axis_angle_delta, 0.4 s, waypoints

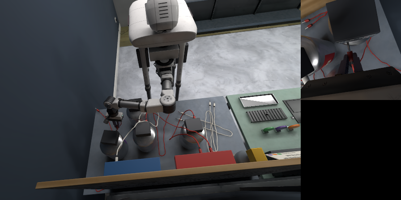R 589 -393 964, 31 -6 -95, -19 -98 0, 15. Base. Camera 1007 -96 1910, -54 -3 -84, 8 99 -9

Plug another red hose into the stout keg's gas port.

position: 0.3 0.1 0.0; rotation: -0.63 -0.78 0.02 0.6; gripper: 0.0
base: 0.0 0.0 0.0
